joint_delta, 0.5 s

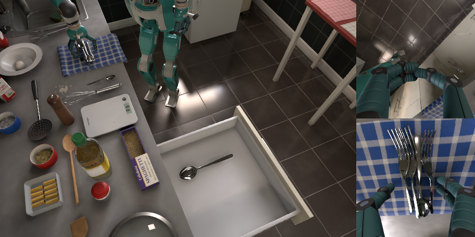R joints 89 58 -61 95 89 -95 106, 515 -191 939, 0 1 -100, 63 -77 -1, 88, tips 0 -54 146, 12 52 147, -12 52 147. L joints 88 91 -50 129 -71 97 49, 352 277 1035, 0 1 -100, 97 -23 0, 0, tips 0 6 128, 12 -3 130, -12 -3 130. Torso joints 451. Base. Camera 1309 571 1832, -51 -17 -84, -31 95 0

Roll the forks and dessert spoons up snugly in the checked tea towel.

R487496495500489512499499t500500500i500500500m500500500 L500499500499500500500500t500500501i500501500m500501500 B500500500
